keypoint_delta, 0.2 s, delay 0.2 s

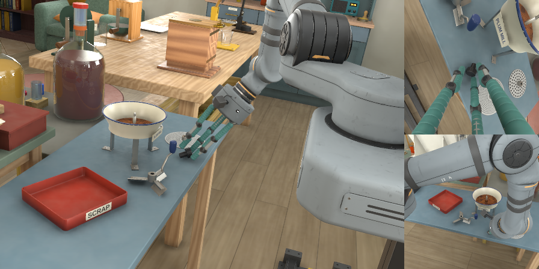R 33 523 1116, -58 81 -9, -80 -58 -13, 35. Camera 550, 5 39 92, 99 -12 0

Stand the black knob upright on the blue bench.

R499501499472481497528521506
